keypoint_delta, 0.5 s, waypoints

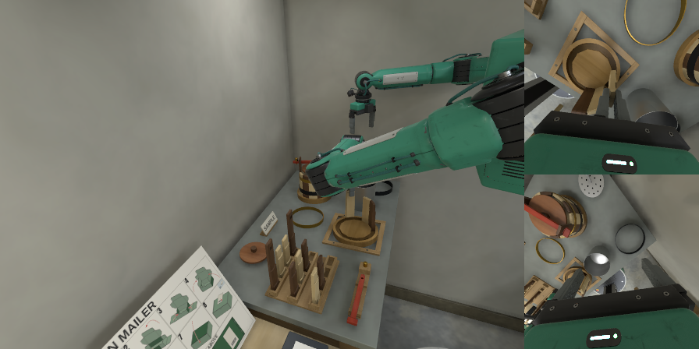R 409 429 1257, 0 100 1, 86 -1 50, 110. L 295 613 1006, 0 100 -1, -4 1 100, 10. Base. Camera 770, -5 44 90, 99 11 0

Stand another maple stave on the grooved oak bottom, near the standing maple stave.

R498499499501501499501501499 L499505501502500492502501512 B500500500
